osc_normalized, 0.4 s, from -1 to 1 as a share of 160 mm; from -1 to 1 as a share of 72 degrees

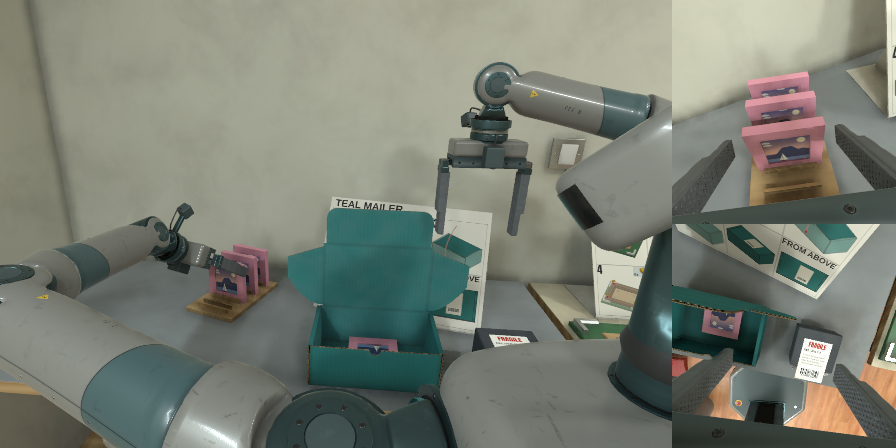R 555 -68 308, 0 0 -100, -7 -100 0, 128. L 809 473 116, 73 -38 -57, -46 -89 0, 128. Base. Camera -173 260 561, 94 -8 -32, -7 -100 3

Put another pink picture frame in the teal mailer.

[0.003, 0.000, -0.001, 0.000, 0.000, 0.000, -1.00, 0.071, -0.036, -0.216, 0.000, 0.000, 0.000, -1.00, 0.000, 0.000, 0.000]
